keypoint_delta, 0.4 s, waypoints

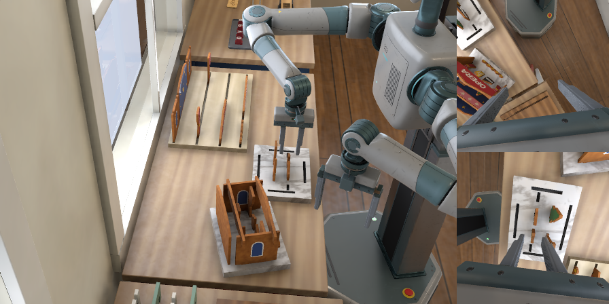R 244 1250 1465, 0 100 0, -100 0 8, 44. L 332 1086 1021, 0 100 0, 89 0 -46, 128. Base. Camera 1343, 2 65 76, 100 -3 0

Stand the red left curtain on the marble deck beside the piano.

R474429548499500501499500501 L500500500 B500500500
